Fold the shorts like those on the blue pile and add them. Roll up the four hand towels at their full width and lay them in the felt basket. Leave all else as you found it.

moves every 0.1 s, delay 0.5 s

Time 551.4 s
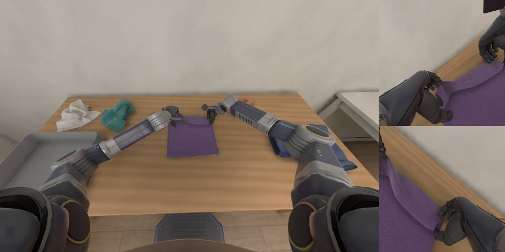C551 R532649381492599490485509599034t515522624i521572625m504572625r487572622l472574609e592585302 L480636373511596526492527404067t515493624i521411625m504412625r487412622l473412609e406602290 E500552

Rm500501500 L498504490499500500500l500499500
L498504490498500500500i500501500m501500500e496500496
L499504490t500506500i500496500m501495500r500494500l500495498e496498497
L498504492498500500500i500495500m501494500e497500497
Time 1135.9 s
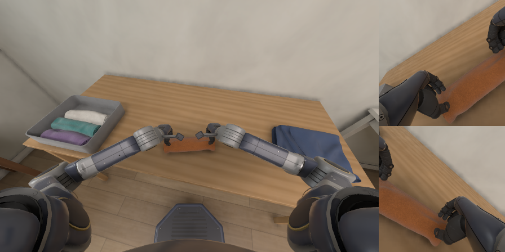C551 R525637339491600502494497600028t515525625i521568626m504568625r487568622l473570609e603599280 L474637337509600503496503400027t515474624i521432625m504432625r487431622l472429609e397603278 E500552

R498498501499500500500t501491500i500509500m500509500r500509500l500509500e499495507 L502498501t501509500i500491500m500491500r500491500l501493500
Rt501497500i500502500m500502500r500502500l500502500e500496504 L501500500t501503500i500497500m500497500r500497500l500497500
R500500499t500490500i500510500m500510500r500510500l500510500 L500501499t500511500i500490500m500490500r500489500l500489500
Rt500487500i500513500m500513500r500513500l501510500 Lt500513500i500487500m500487500r500487500l500488499
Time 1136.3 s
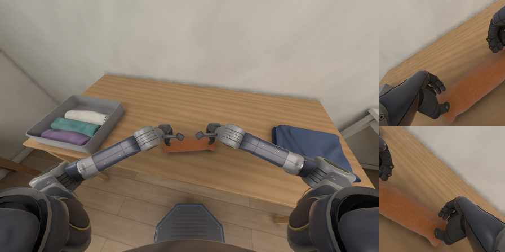C551 R525637339491600502494497600031t515524625i521570626m504570625r487570622l473572609e603599280 L474637337509600503496503400031t514476624i521430625m504430625r487429622l472427609e397603279 E500552

Ll500489499
R500500499t500492500 Lt500508500
Rl500503499
hold
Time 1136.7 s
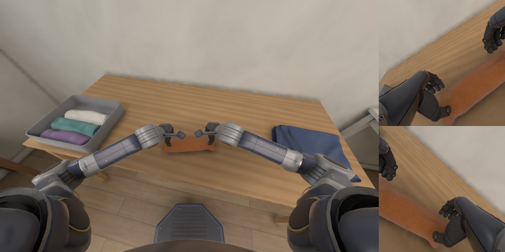C551 R524637340491600501494498600045t515517625i521577626m504577626r487577622l472580609e603598282 L475637338509600502496502400046t515483624i521423626m504422625r487422622l473421609e398603280 E500552

Rt500498500i500502500m500502500r500502500l499504499 Lt500502500i500498500m500498500r500498500l500498499
R500501499t500498500 L500501499
R500503499t500495500i500505500m500505500r500505500l500504498 L500503499499500500500t500504500i500496500m500495500r500495500l500496499
R500508499t500488499i500509500m500513500r500513500l500508496 L500508499t500512499i500492500m500488500r500488499l500492497
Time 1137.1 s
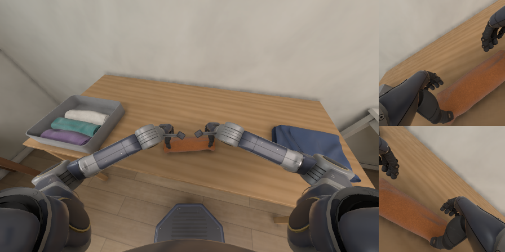C551 R524637340491600501494498600070t515504625i521590626m504590626r487590622l473590609e602598282 L475637338509600502496502400071t515496625i521410626m504410625r487409622l472408608e398603280 E500552

R500513499499500500500t500487499i500513499m500514500r501511500 L500513499t500513499i500487499m500486500l500491496
R500517499i500510498r500509499l500507497 L500517499r501491500l500492496
R500518499r500505499l499506497 L500518499r501495500
R500516499l499506497 L500516499m500499500e500502496
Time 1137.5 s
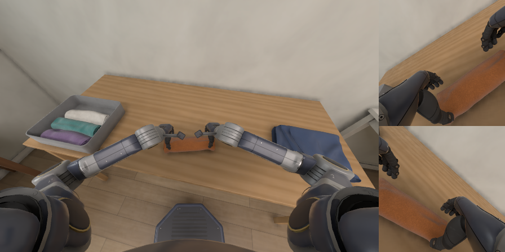C551 R524637340491600501494498600074t515502625i521591626m504591626r487592622l472593608e602598282 L475637338509600502496502400075t515498625i521408626m504408625r487408622l472407607e398603280 E500552

R500514499t500499500 L500513499r500499500
R500513499 L500513499
R500512499e500501499 L500512499
R500507499e500500501 L500507499
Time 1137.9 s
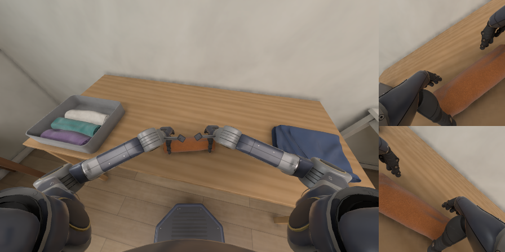C551 R524644340491600500494499600096t515489623i521603625m503605626r487604622l473599605e602600280 L475644338509600501496501400096t515511623i521395624m504394625r487395622l472397603e398605278 E500552

hold
L500499499
hold
hold
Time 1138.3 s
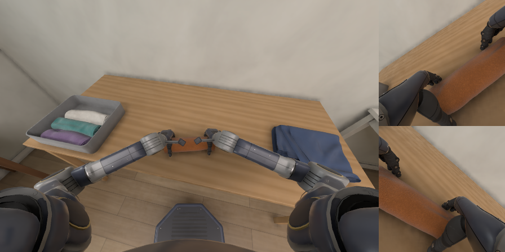C551 R524650340491600500494499600096t515488623i521603625m503606626r487607621l472604602e601603278 L475650338509600501496501400096t515512623i521395624m504394625r488393622l472396602e399607276 E500552

hold
Rt500504501i500501500r500493500l500496502 Lt500498501i500502501m500503500r500503500l500502501
Rt500508503i500498501m501498500
R500499499t500505501i500498500m501495500r500495500l500497501 Lt500495501i500504501m500505500r500505500l500503502
Rl500501500 Lt500497501m500501500r500507500l500505503
Ri500503499m500501500r500499500l500499501 Lt500491502i500506501m500503500r500507500l500505503
Rt500507501i500501500m500499500r500497500l500498502 L500499499t500498501i500501500m500501500r500504500l500502501
